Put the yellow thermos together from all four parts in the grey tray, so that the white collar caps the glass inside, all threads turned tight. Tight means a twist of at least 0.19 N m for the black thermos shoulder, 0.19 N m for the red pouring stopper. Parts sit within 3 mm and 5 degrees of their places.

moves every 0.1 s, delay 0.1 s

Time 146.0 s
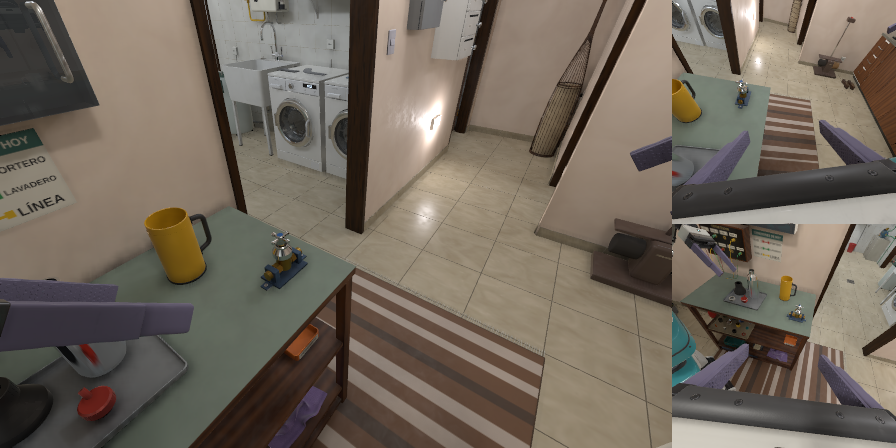C536 R581538318434567533544499590128e635536235 L454561300550567554585471457128e378562221 E475536

B500500419
B500500420
B500500421
B500500423
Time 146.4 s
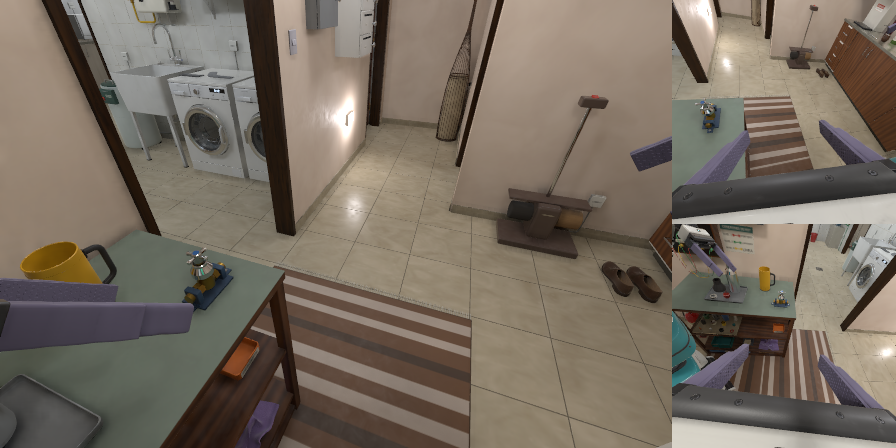C536 R581538318434567533544499590128e635536235 L454561300550567554585471457128e378562221 E475536

B500500426
B500500430
B500500433
L499500500 B500500437
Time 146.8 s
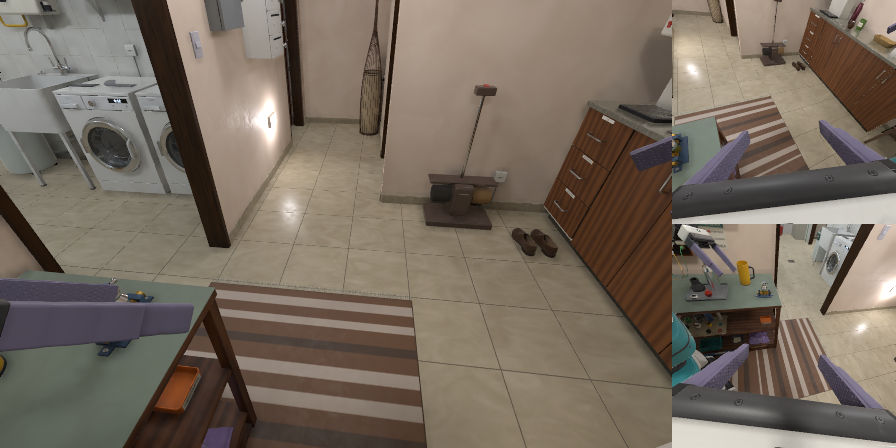C536 R581538318434567533544499590128e634536235 L454561300550567554585471457128e378562221 E475536

B500500441
R499500500 B500500445
B500500450
B500500455
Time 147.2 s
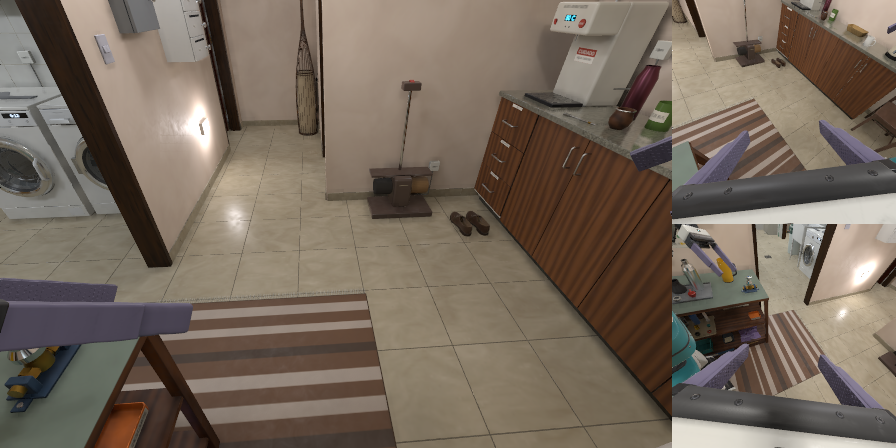C536 R581538318434567533544499590128e635536235 L454561300550567554585471457128e378562221 E475536

B500500460
B500500465
B500500471
B500500477
